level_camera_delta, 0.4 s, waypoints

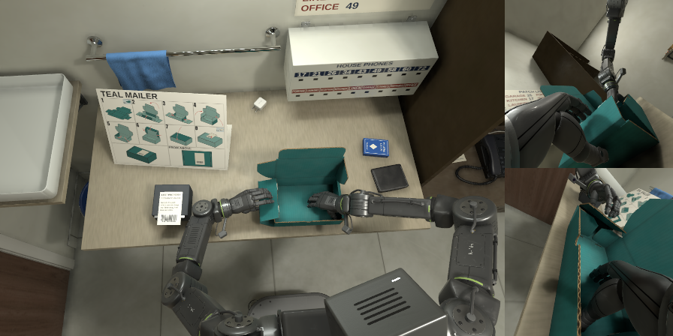R 237 1236 358, 4 100 -1, -88 4 48, 81, tips 13 -8 103, 18 89 104, 3 89 105, -11 90 102, -23 87 86. L 33 1179 366, 78 59 21, -57 81 -15, 58, tips 13 -4 105, 18 -74 106, 3 -74 105, -10 -75 102, -23 -77 91. Base. Camera 2052, -1 92 39, 100 1 0

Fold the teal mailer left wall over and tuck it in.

R502511498497500496500t498493496i500500500m499507501r500500500l500502500 L516495503495508522501t500501500i500500500m500500500r500500500l500500500 B500500500
